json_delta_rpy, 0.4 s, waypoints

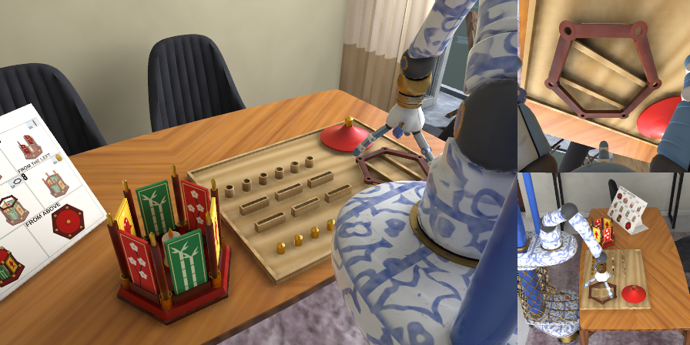R 413 -276 805, 1 -1 -100, 100 1 1, 142, tips 0 -109 127, 95 54 129, -96 55 128. Base. Camera -162 483 1366, 71 -42 -57, -52 -86 -1

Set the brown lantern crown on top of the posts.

{"arm": {"position": {"x": -0.7, "y": 0.0, "z": -41.6}, "rotation": {"roll": -0.1, "pitch": 0.0, "yaw": 0.0}, "thumb": {"thumb_x": 0.0, "thumb_y": -0.1, "thumb_z": -0.1}, "index": {"index_x": 0.2, "index_y": 0.4, "index_z": -1.2}, "middle": {"middle_x": -0.1, "middle_y": -0.5, "middle_z": -0.2}}, "base": {"forward": 0.0, "left": -0.1, "turn_left": 0.0}}
